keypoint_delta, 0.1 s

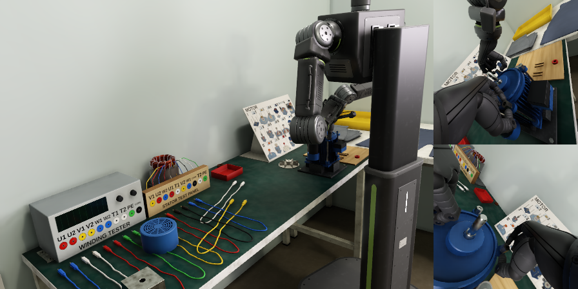R 439 458 1592, -10 99 4, -93 -11 36, 11, tips 14 23 91, 14 57 91, 5 36 62, -8 34 53, -18 33 49. L 436 458 1455, -1 99 10, 7 10 -99, 10, tips 14 -24 90, 14 -55 92, 5 -37 62, -8 -34 56, -18 -33 50. Base. Camera 627, -2 29 96, 100 8 0

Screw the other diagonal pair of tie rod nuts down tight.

R500498502505501497497500500t500499500i500500500m500500500r500500502l500500500 L500500501501501496500500505t500500500i499500500m500500500r500500500l500500500
